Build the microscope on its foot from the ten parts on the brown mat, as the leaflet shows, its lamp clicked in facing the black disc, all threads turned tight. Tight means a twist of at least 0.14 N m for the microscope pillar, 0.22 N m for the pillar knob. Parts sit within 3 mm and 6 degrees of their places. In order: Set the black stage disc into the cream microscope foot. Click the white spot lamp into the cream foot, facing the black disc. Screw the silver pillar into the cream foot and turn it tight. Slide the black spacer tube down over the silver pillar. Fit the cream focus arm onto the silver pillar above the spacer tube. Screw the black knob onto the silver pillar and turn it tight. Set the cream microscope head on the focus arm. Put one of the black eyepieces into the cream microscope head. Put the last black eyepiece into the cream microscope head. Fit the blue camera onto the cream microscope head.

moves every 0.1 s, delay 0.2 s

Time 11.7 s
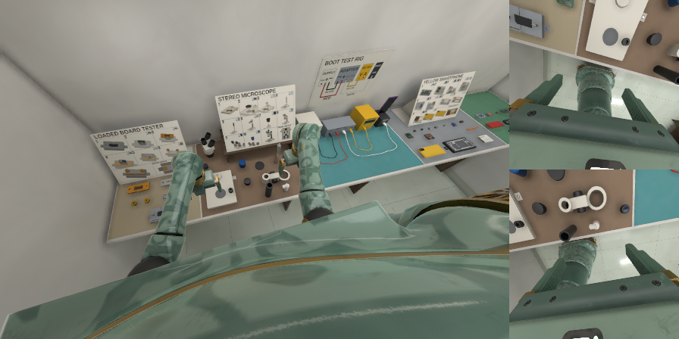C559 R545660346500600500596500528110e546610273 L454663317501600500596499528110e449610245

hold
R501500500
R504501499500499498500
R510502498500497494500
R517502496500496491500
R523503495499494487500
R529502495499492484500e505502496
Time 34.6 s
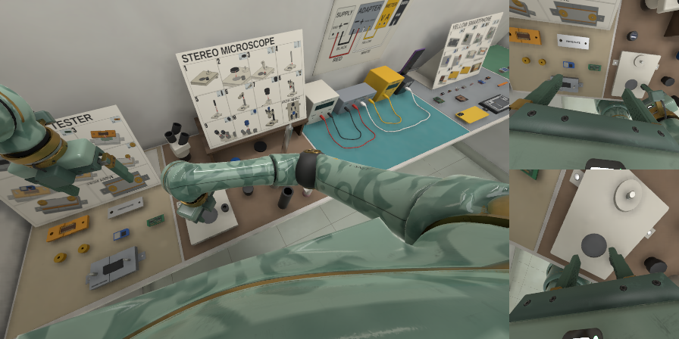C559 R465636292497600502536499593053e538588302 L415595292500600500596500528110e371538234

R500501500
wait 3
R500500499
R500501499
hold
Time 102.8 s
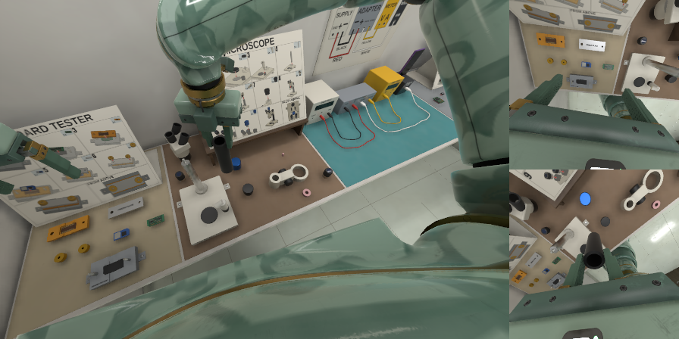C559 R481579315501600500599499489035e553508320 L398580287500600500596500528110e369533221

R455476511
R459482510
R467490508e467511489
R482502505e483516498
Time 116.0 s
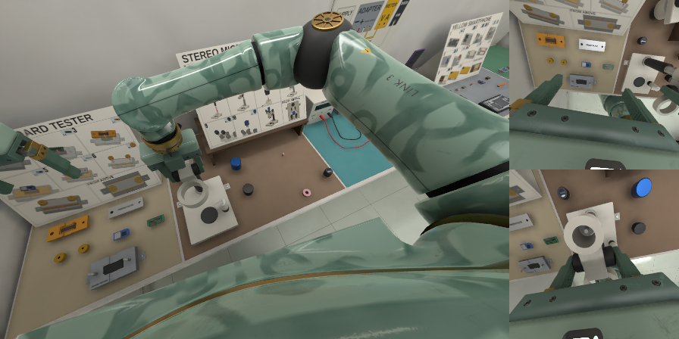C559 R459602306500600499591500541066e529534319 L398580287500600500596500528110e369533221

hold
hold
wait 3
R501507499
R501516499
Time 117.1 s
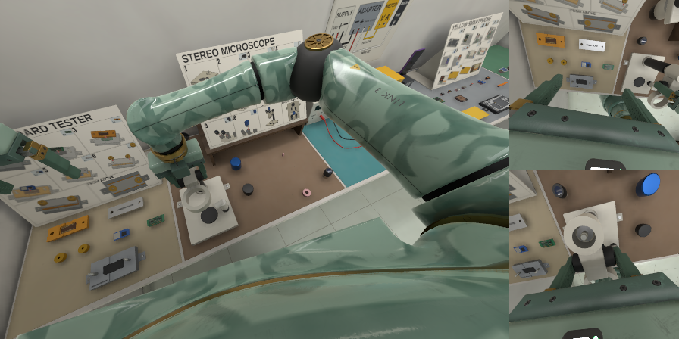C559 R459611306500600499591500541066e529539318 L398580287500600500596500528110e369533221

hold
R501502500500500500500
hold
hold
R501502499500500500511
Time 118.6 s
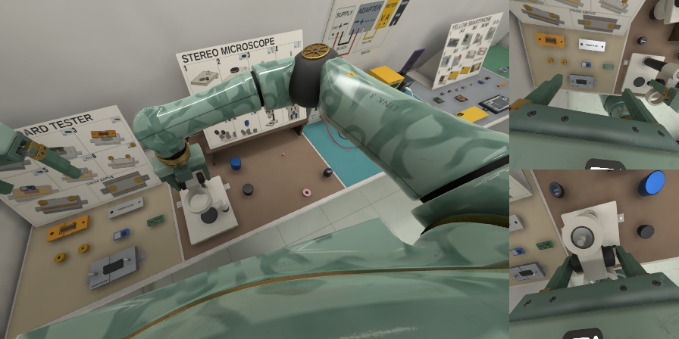C559 R459613306500600499591500541077e529542318 L398580287500600500596500528110e369533221

R526476507 L530499508500499500460
R540488511 L542500512500498500460
R550497514 L549501514500496500460
R554502515 L552502514500495500487
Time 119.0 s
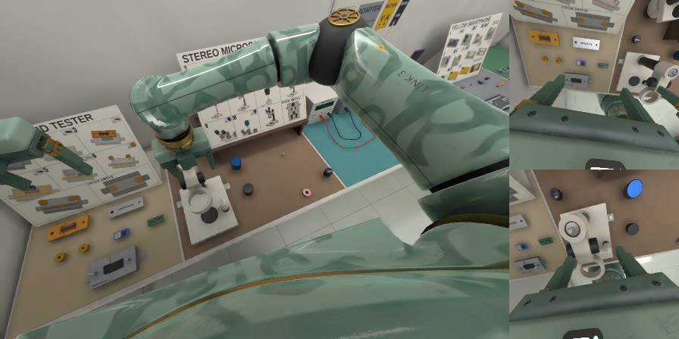C559 R467601308500600500591500541077e535534321 L407580289500600500596500529086e370532226

R554503515 L552503514500495499500
R554504514 L552505514500495499500
R554506515e555507499 L551506514501495499500
R555507515 L551508514501495499500
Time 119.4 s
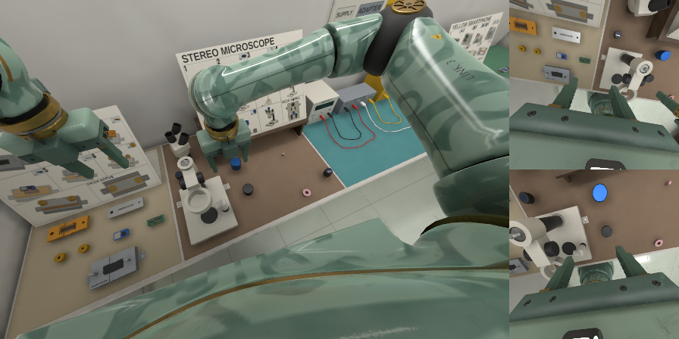C559 R490601315499600500591501541077e557532326 L429582295500600499593500536058e375529244

R554506514 L551510514500495500500
R554506514 L550513513500495500500
R554507515 L549515513501495499500
R553507514 L548517513501495499500e537511533
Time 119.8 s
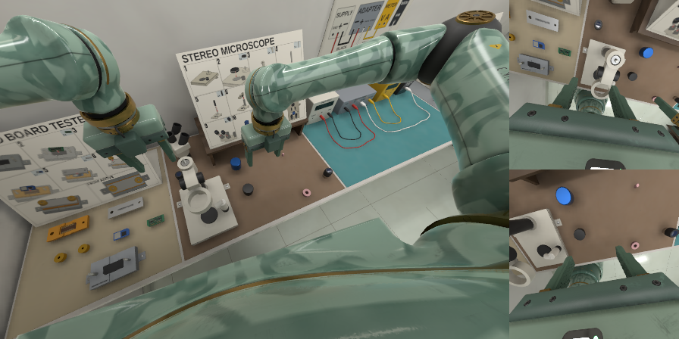C559 R513604321499600500591501541077e582535324 L452586302499600499590501543058e387527264

R553507514 L547520513500495499500
R553507514 L545524513500495499500
R551507514 L543527512501495499500
R547507513 L540531512501495499500
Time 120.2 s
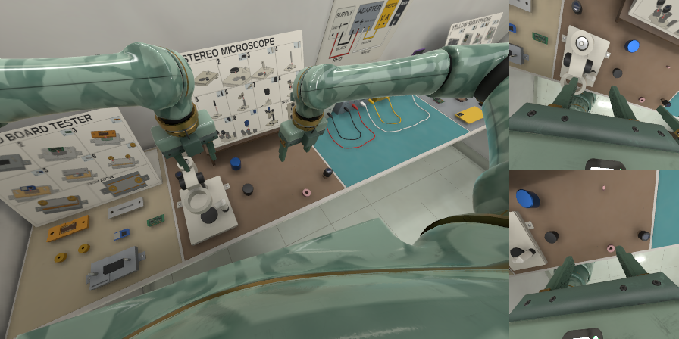C559 R537608328499600499591501541077e604537314 L473594307500600499587501550058e404530279

R542506511 L536536511501495500500
R533504509501500499500 L531541510501495500500e532531510
R524503507 L526544508501495499500e528535505
R513501503 L519546506501495499500e523535501
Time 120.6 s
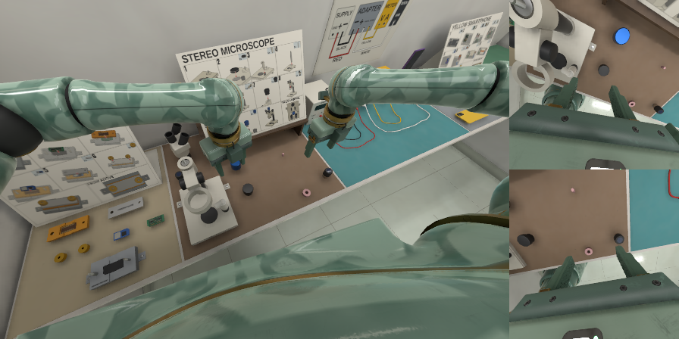C559 R557610334499600499591501541077e619539302 L490609312499600499582501557058e421539288

R504500500 L513547505501496500500
L507543503501497500500
L502536502
L499528500
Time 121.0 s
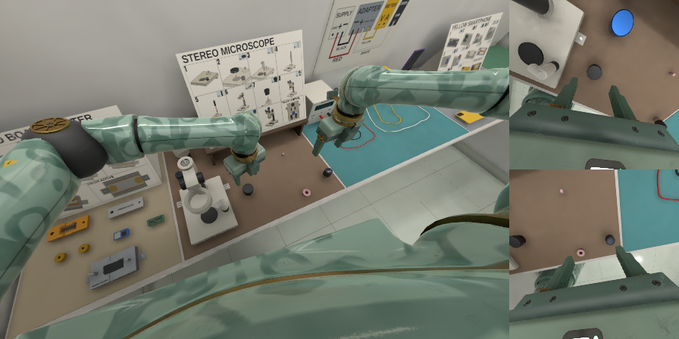C559 R562611335500600500591500541077e622540299 L498629314500600499578501562058e433554289

L499519500
L499509500
hold
hold
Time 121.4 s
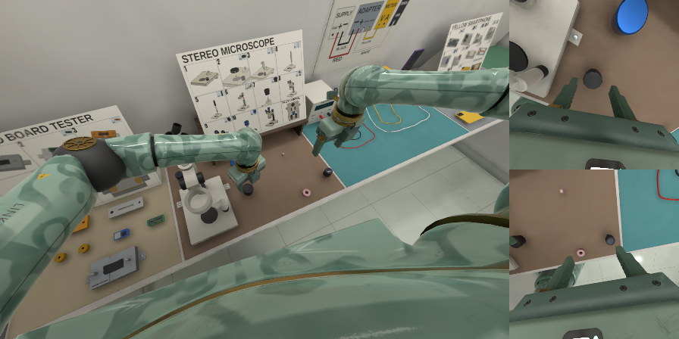C559 R562611335500600500591500541077e622540299 L499640315500600500578500563058e435562287

hold
hold
hold
R499500500
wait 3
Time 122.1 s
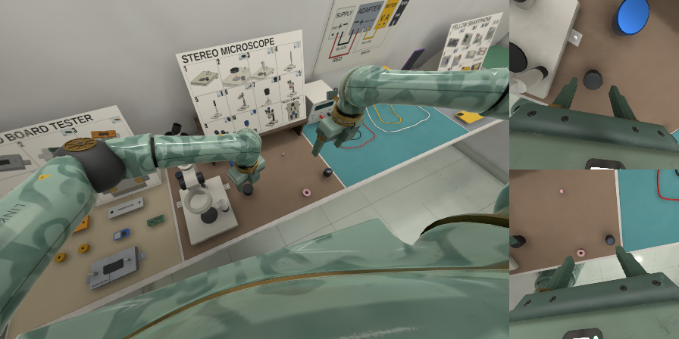C559 R561611335500600500591500541077e622540299 L498640315500600500578500563058e435562287

L501507498
L501514496
L500516496
L500515498
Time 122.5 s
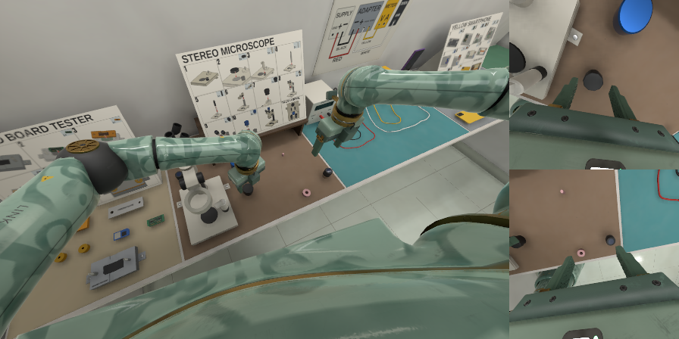C559 R561611335500600500591500541077e622540299 L499642314500600500578500563058e436563287

L500513499
L500510499
L500506500
hold
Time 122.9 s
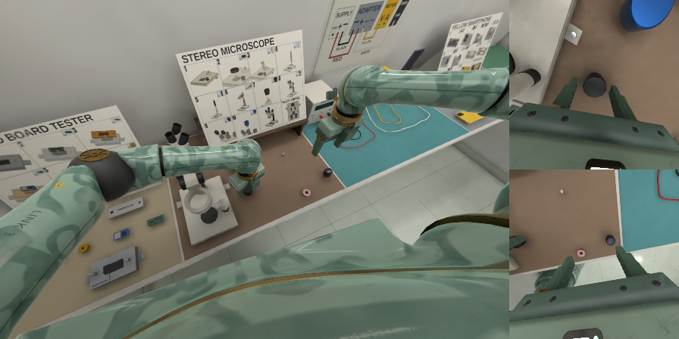C559 R561611335500600500591500541077e622540299 L499649313500600500578500563058e437567285

hold
L500500499500500500460
L500500499500500500460
L500500500500500500460
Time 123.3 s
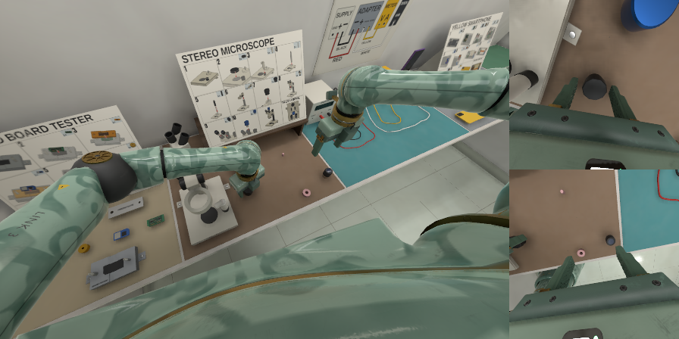C559 R561611335500600500591500541077e622540299 L499650313500600500578500563056e437568285

hold
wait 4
L499484499500499500500
L498468499
L493457500500498500500
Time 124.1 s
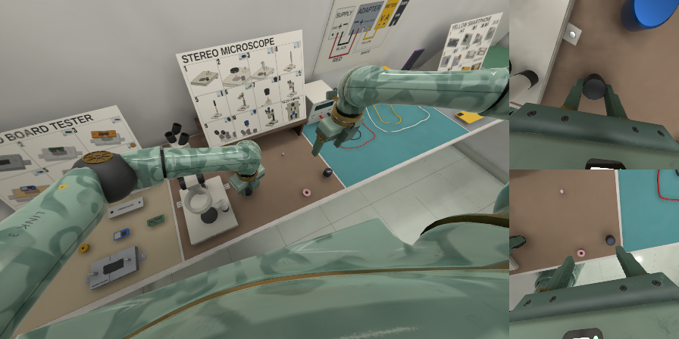C559 R561611335500600500591500541077e622540299 L499650313500600500578500563038e437568285

L487452500500496500500
L482450500499495500500
L478451500499495500500
L474452499499495500500
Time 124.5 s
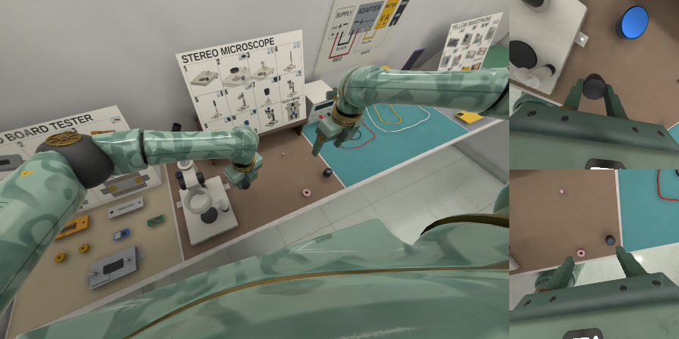C559 R561611335500600500591500541077e622540299 L495633313500600501575499566038e430557288

L472454499500495500500
L469456500500495500500
L467458500499495500500
L465459500499495500500
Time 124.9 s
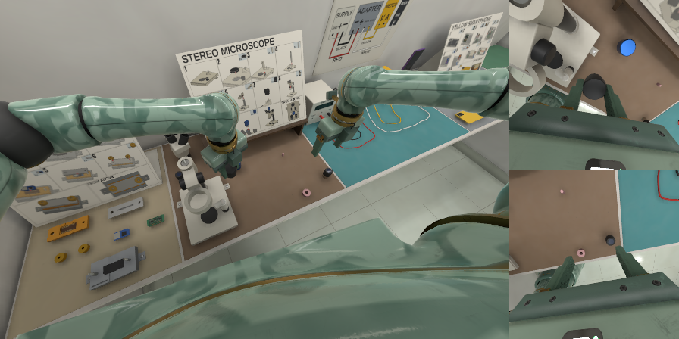C559 R561611335500600500591500541077e622540299 L484612314500600501570499571038e418542287

L463461500499496500500
L461466500499496500500
L460473500500496501500
L467490500500497501500e479498484
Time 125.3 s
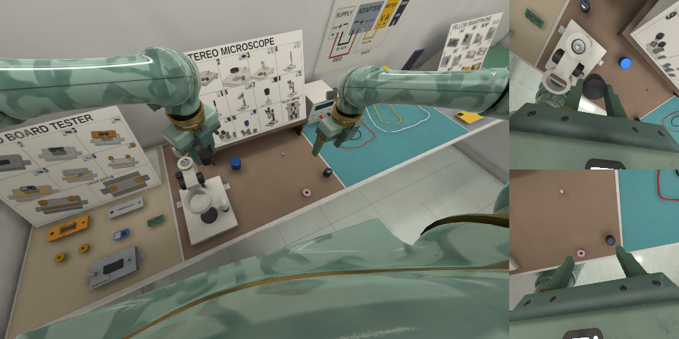C559 R561611335500600500591500541077e622540299 L469595314501600500565500576038e406530280

L477506501500498500500
L488513501
L496513500500499501500
L500509499
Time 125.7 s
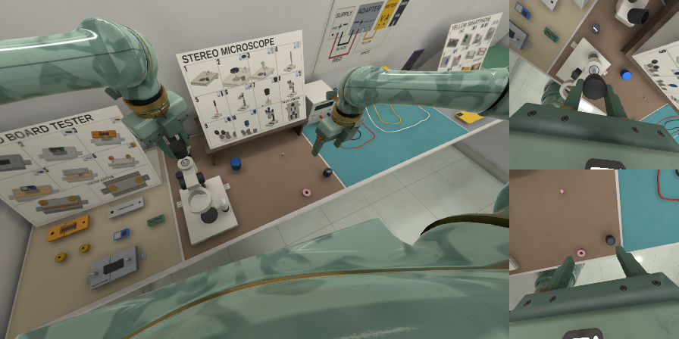C559 R561611336500600500591500541077e622540299 L455590314500600500562500579038e396528273

L501503500500500500500
hold
L500500499
hold
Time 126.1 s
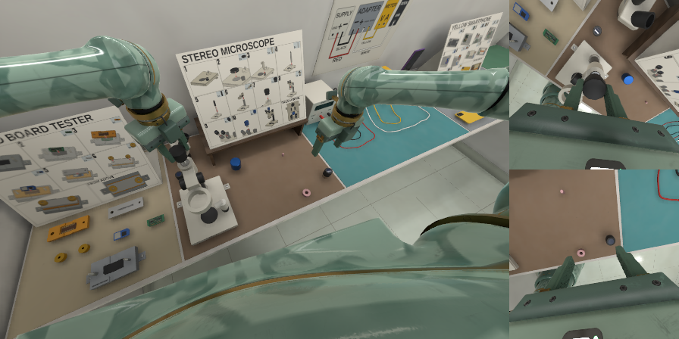C559 R561611335500600500591500541077e622540299 L454594314500600500561500579038e396530273

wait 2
L500502501
L500505501
L500505501
L500505500
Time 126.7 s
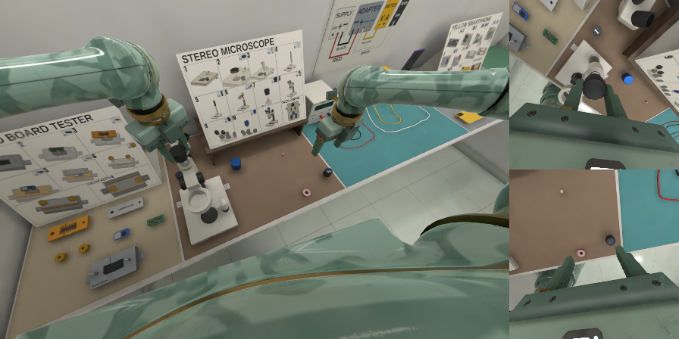C559 R561611335500600500591500541077e622540299 L454595315500600500561500579038e396531273

L500506500
L500506500
L500506500
L500505499
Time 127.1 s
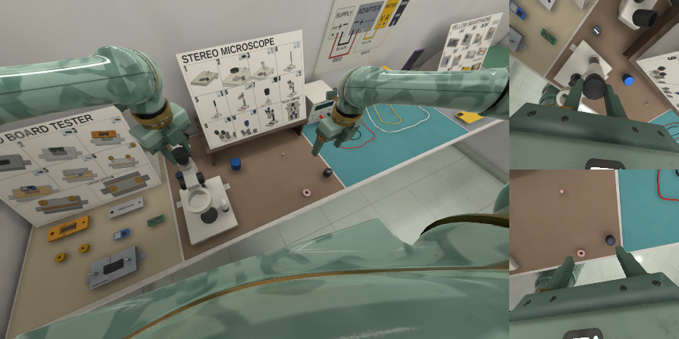C559 R561611335500600500591500541077e622540299 L455597315500600500561500579038e396532273

L500504499
L500502499
hold
hold
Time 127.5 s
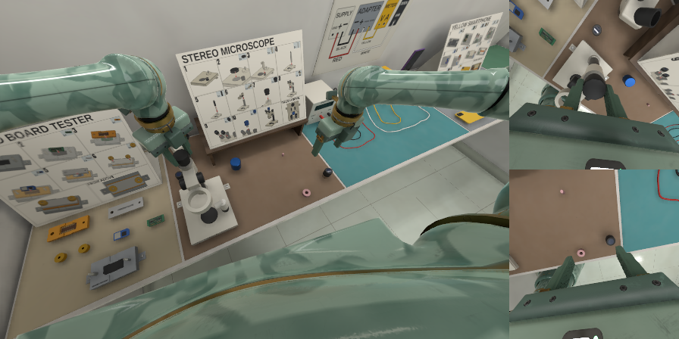C559 R561611335500600500591500541077e622540299 L455600315500600500561501579038e396534274

L500502500500523500500
L500502500500547501500
L499502500500555501500
L499503500500556501500e499520499
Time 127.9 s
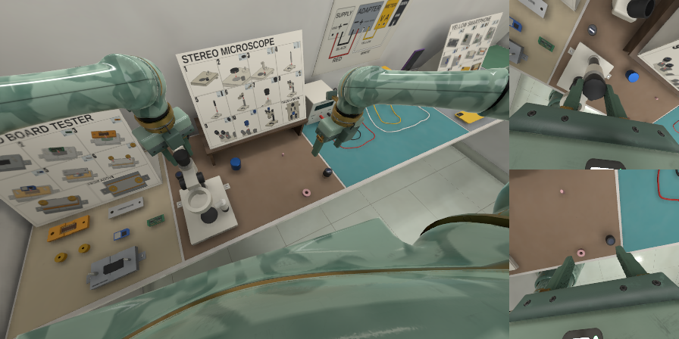C559 R561611336500600500591500541077e622540299 L455600315500600500578500563038e396535274

L500503500500555501500
L500503500500556501500
L500503500500555502500
R500500500 L500503500500556502500e502518499
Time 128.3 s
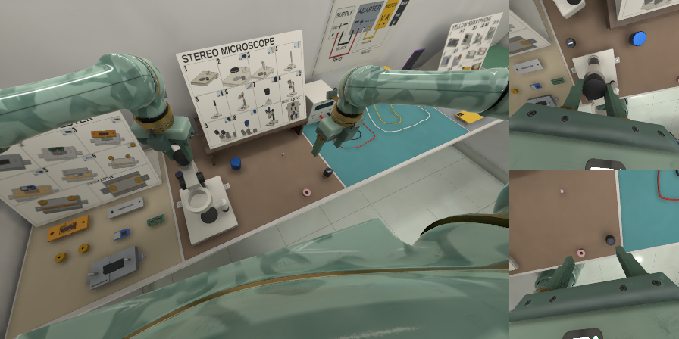C559 R561611335500600500591500541077e622540299 L455599315501600500599499484038e395542273

L500503500500556502500
L500503500501555502500
L501503499501556502500e504518499
L501503499501556502500
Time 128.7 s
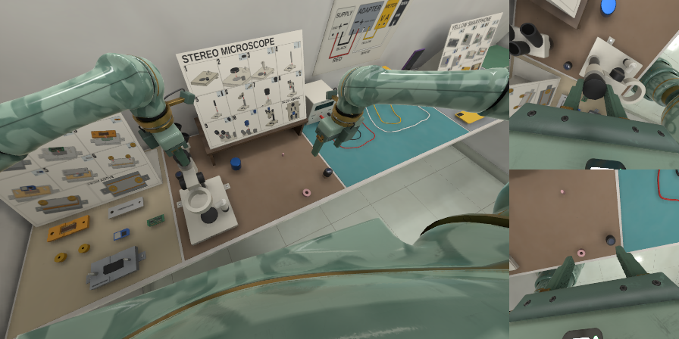C559 R561611335500600500591500541077e622540299 L454599315501600499554499416038e396548272

L501503499501556502500
L501503499501556501500e506520499
L501503499500555501500
L501503498500556501500
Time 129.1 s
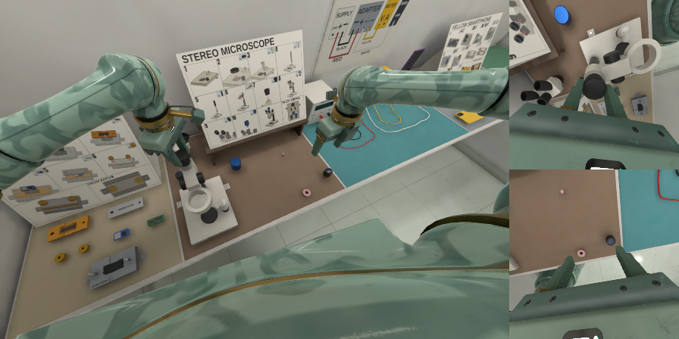C559 R561611335500600500591500541077e622540299 L454599315500600499473500404038e397555272

L501503498500557501500e507520497
L501504498500556501500
L501503498500556501500e505513498
L501503497500556501500e502506499
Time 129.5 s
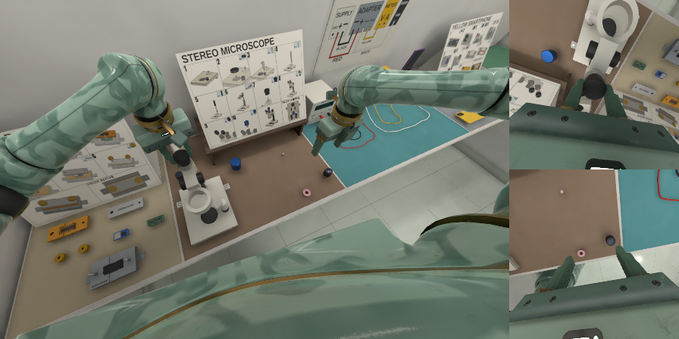C559 R561611335500600500591500541077e622540299 L454599315501600500410501456038e400562271

L501503497500556501500e500503499
L500503497500556502500e501503499
L500503497501555502500e501503499
L500503497501556502500e499501499
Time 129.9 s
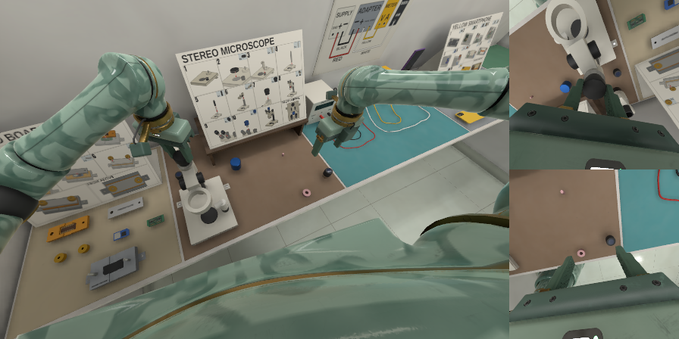C559 R561611335500600500591500541077e622540299 L455599315501600499407501538038e401565271

L500504497501556502500
L499504497501556502500
L499504498500556501500
L499504498500551501500
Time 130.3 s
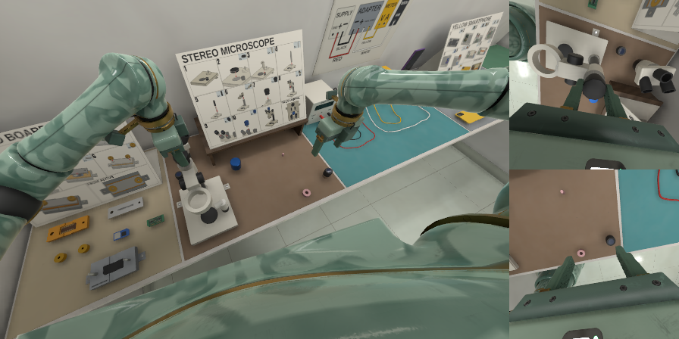C559 R561611335500600500591500541077e622540299 L455599315501600500467501594038e402566271

L499504498501532501500
hold
L499504498500503501500
hold
